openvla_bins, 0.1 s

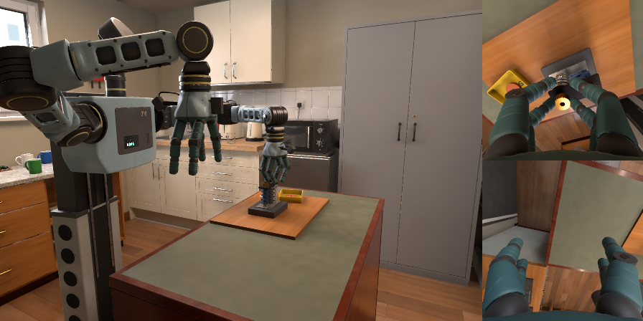R -85 1 622, 1 98 18, 27 -17 95, 112, tips 19 -66 131, 19 66 131, -19 66 131, -19 -66 131. L 120 64 1125, 1 98 18, -79 12 -60, 19, tips 18 17 131, 19 -17 131, -19 -18 131, -19 18 131. Base. Camera 1253, -1 -98 -18

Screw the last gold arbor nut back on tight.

128 128 128 128 128 128 255 128 128 128 128 128 128 128 128 128 128 128 128 128 128 128 128 129 128 43 128 128 128 128 128 128 128 128 128 128 128 128 128 128 128
